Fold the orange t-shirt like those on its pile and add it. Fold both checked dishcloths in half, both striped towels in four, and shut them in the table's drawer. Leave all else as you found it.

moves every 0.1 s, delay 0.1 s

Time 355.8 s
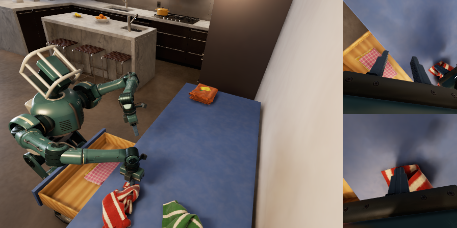C534 R475724413500600500592500462000e402661399 L472688473523597491527485405050e455645552

R500503500 L499500501501504499500
L500500500
hold
hold
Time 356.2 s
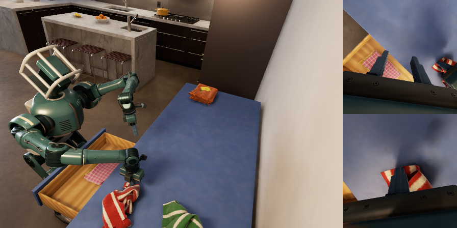C534 R475724413500600500592500462000e402661399 L471687473524597490520485403050e455645553

R499503500 L500501500500502499500
R498503501 L500501500501505498500
R497503502 L499500500501507498500
R497503502501499500500 L499500500501507497500
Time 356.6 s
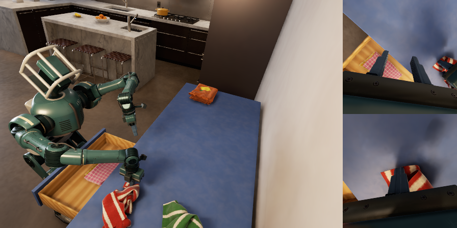C534 R475724413500600500592500462000e401661399 L471688473526596490515486402050e455645553

R496503503 L499501500501508496500
R495503503 L499501499501510496497
R495503503 L498501499502511495500
R495503503500499501500 L498501499502512495500
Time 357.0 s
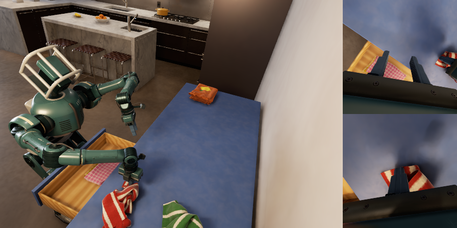C534 R474724414501600500593500462000e400660397 L471688473530595487500487401047e455645555

R494503504 L498501499502513495500
R494503504 L498502499502514494500
R494502504500499500500 L497503499502514493500
R493502504 L496503498502515493497
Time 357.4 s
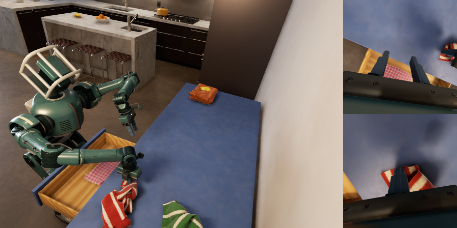C534 R472724415500600500593500463000e399659396 L469689473536592483479491403047e455646556

R493502504500499501500 L496503498502517493500
R493502505 L496503498502517493500e498499507
R493502505501499500500 L496503497503517492500
R493502505501499500500 L495503497503517492500
